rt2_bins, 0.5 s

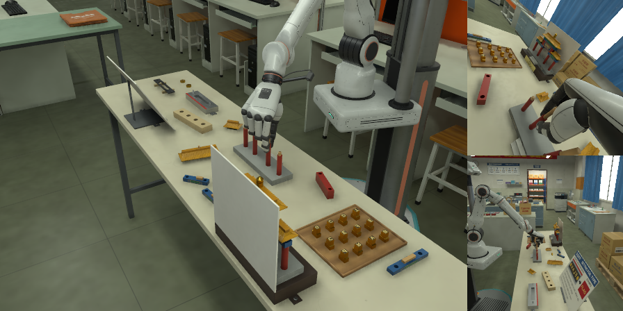R 486 326 95, 2 8 -100, 58 81 7, 2, tips 21 50 176, 23 82 178, 9 65 89, -14 61 79, -31 59 72. Base. Camera 788 1483 781, -14 -84 -52, -98 18 -2

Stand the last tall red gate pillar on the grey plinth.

0 128 128 120 128 128 128 255 128 128 128 128 128 128 128 128 128 128 128 128 128 128 128 128 128 128
